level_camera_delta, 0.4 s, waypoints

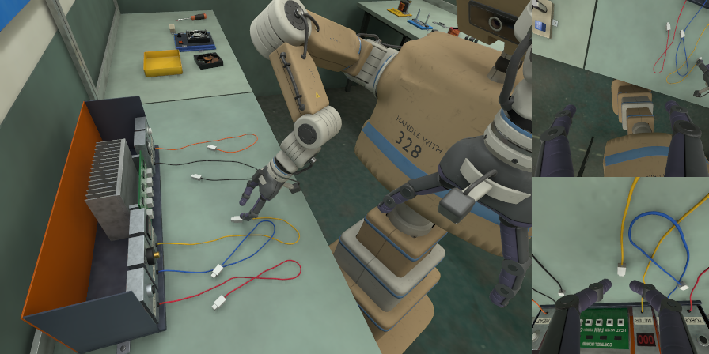R -35 593 466, -53 85 -5, 9 0 -100, 26, tips 0 -21 146, 0 21 147. L 217 293 181, 0 100 0, -59 0 81, 126, tips 0 75 146, 0 -74 147. Base. Camera 646, 3 71 70, 100 -4 0

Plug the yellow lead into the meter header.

R488537497500499500500t500500500i500500501 L500500500500500500500 B500500500
